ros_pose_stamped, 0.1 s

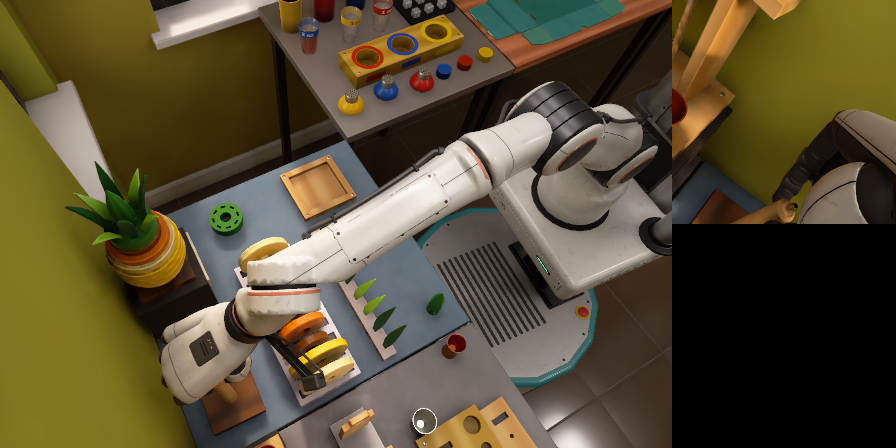R 878 104 160, 1 -9 -100, 100 10 0, 5, tips 22 47 176, 23 85 178, 9 62 94, -14 58 84, -30 58 76. Base. Camera 793 313 982, -22 -43 -88, -92 39 4
pose: {position: {x: 0.8784, y: 0.1035, z: 0.1599}, orientation: {x: 0.671, y: 0.741, z: -0.030, w: 0.035}}
gripper: {position: 0.0048}
thumb: {thumb_x: 0.0216, thumb_y: 0.0474, thumb_z: 0.1764}
index: {index_x: 0.0232, index_y: 0.0851, index_z: 0.1782}
middle: {middle_x: 0.0093, middle_y: 0.0619, middle_z: 0.0943}
ring: {ring_x: -0.0138, ring_y: 0.0580, ring_z: 0.0840}
little: {little_x: -0.0304, little_y: 0.0581, little_z: 0.0758}
base: {forward: 0.0000, left: 0.0000, turn_left: 0.000}

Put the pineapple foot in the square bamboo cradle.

pose: {position: {x: 0.8786, y: 0.1036, z: 0.1606}, orientation: {x: 0.671, y: 0.741, z: -0.029, w: 0.035}}
gripper: {position: 0.0000}
thumb: {thumb_x: 0.0234, thumb_y: 0.0710, thumb_z: 0.1686}
index: {index_x: 0.0262, index_y: 0.0601, index_z: 0.1692}
middle: {middle_x: 0.0093, middle_y: 0.0619, middle_z: 0.0903}
ring: {ring_x: -0.0138, ring_y: 0.0590, ring_z: 0.0800}
little: {little_x: -0.0304, little_y: 0.0591, little_z: 0.0728}
